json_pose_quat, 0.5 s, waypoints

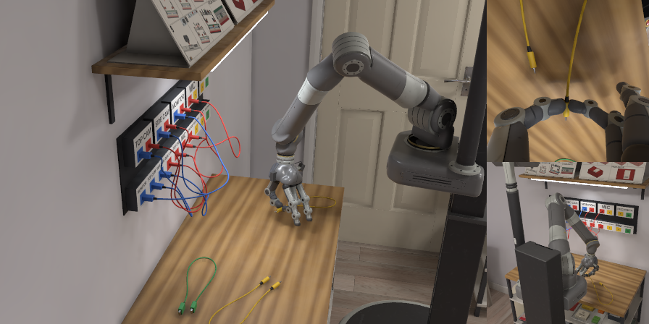R 497 145 840, -2 12 -99, -90 43 7, 3, tips 0 -16 157, 30 96 176, 0 10 160, -30 96 176. Base. Camera -7 1846 1852, 32 -85 -42, -93 -36 1
{"arm": {"position": [0.497, 0.145, 0.840], "rotation": [0.023, -0.530, 0.846, 0.056], "gripper": 0.003, "thumb": [0.000, -0.016, 0.157], "index": [0.030, 0.096, 0.176], "middle": [0.000, 0.010, 0.160], "ring": [-0.030, 0.096, 0.176]}, "base": [0.000, 0.000, 0.000]}

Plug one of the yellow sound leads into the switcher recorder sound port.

{"arm": {"position": [0.537, 0.122, 0.942], "rotation": [0.095, -0.345, 0.898, 0.256], "gripper": 0.000, "thumb": [0.000, 0.001, 0.146], "index": [0.030, 0.095, 0.176], "middle": [0.000, -0.018, 0.139], "ring": [-0.030, 0.095, 0.176]}}
